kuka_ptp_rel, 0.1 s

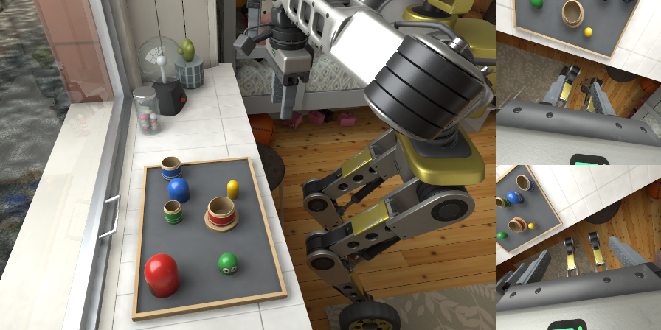R joints 124 17 -94 87 -58 98 -109, 402 -30 330, 0 0 -100, 0 -100 0, 110. L joints 128 52 -104 122 -61 92 -94, 333 183 261, 0 0 -100, 31 -95 0, 49. Torso joints 296. Base. Camera 361 761 612, 4 -75 -66, -100 -8 3

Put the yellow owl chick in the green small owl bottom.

R: PTP_REL {A1 0.12, A2 -0.10, A3 0.07, A4 -0.28, A5 0.11, A6 0.21, A7 -0.11}
L: PTP_REL {A1 -0.64, A2 -0.38, A3 -1.84, A4 -0.99, A5 -1.34, A6 -1.41, A7 2.19}
SET_torso({t1 -1.7})
